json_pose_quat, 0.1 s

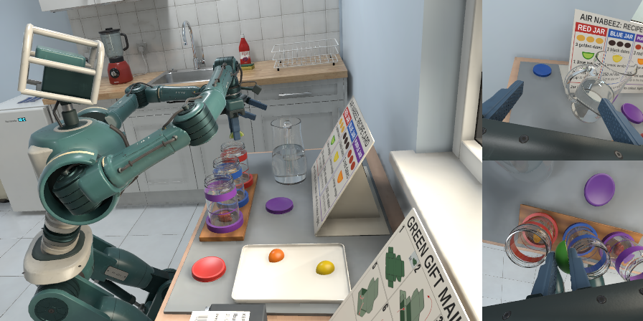R 479 21 227, 0 -1 -100, 8 -100 1, 18. L 619 253 216, 74 -56 -36, -60 -80 0, 110. Base. Camera 265 -1125 637, 17 90 -39, 96 -24 -12
{"right": {"position": [0.479, 0.021, 0.227], "rotation": [0.004, 0.999, 0.041, 0.000], "gripper": 0.018}, "left": {"position": [0.619, 0.253, 0.216], "rotation": [0.180, 0.782, -0.261, 0.537], "gripper": 0.110}, "base": [0.000, 0.000, 0.000]}

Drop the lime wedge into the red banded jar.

{"right": {"position": [0.476, 0.068, 0.222], "rotation": [0.000, 0.999, -0.037, 0.001], "gripper": 0.015}}
